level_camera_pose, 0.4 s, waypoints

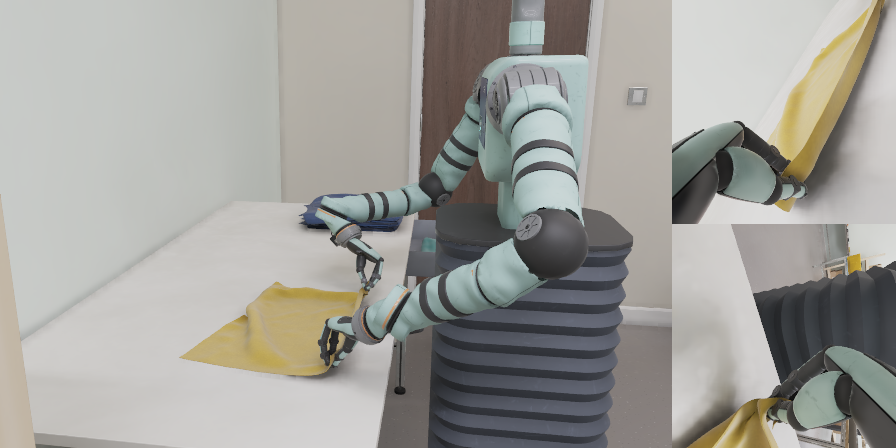R 75 517 1391, -9 86 -50, 99 2 -15, 0, tips 11 36 104, 18 39 104, 3 37 105. L -8 523 1035, -31 94 17, 68 34 -65, 0, tips 15 -31 106, 18 -42 106, 3 -38 105. Base. Camera 1359, 0 25 97, 100 0 0
R519629598491586450599502485000t500500500i500500500m500500500 L498631509469594517568534435000t500500500i500500500m500500500 B500500500

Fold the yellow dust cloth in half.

R522632597492587451599500484000t508539473i495475483m502486491 L501634508470594517567533433000t505456471i495529481m502512492
